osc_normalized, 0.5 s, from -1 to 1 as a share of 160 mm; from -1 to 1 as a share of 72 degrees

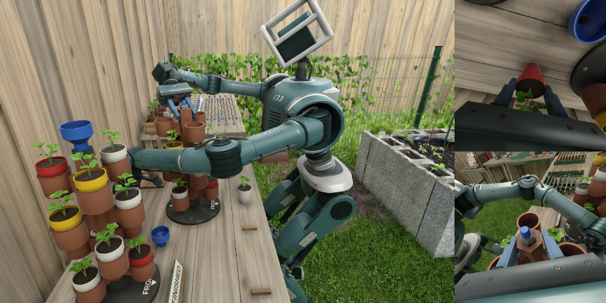R 441 122 374, -41 73 -54, 87 49 0, 47. L 648 245 80, 26 0 -97, 1 100 0, 55. Base. Camera 341 955 611, -4 -91 -41, -100 5 -2

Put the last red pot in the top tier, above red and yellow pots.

[0.023, -0.047, 0.030, 0.000, 0.000, 0.000, -0.05, 0.000, -0.025, 0.654, -0.006, 0.002, 0.000, 0.05, 0.000, 0.000, 0.000]
